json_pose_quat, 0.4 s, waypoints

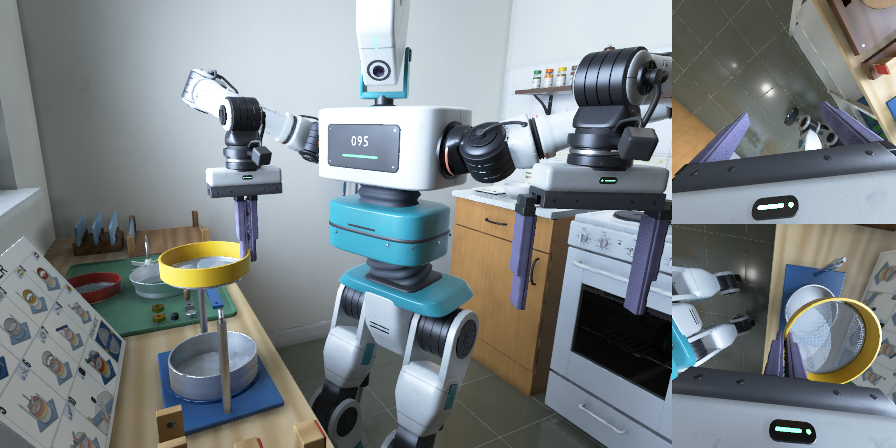R 402 -55 238, -1 -1 -100, 94 -35 0, 3. L 270 470 274, 0 0 -100, 64 -77 0, 128. Base. Camera 812 584 484, -69 -68 -24, -70 71 1
{"right": {"position": [0.402, -0.055, 0.238], "rotation": [0.000, 0.821, 0.571, -0.004], "gripper": 0.003}, "left": {"position": [0.270, 0.470, 0.274], "rotation": [0.000, 0.939, 0.343, 0.002], "gripper": 0.128}, "base": [0.000, 0.000, 0.000]}

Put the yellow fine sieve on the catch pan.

{"right": {"position": [0.411, -0.035, 0.148], "rotation": [-0.001, 0.821, 0.571, 0.001], "gripper": 0.000}, "left": {"position": [0.271, 0.469, 0.274], "rotation": [0.001, 0.939, 0.343, 0.002]}}
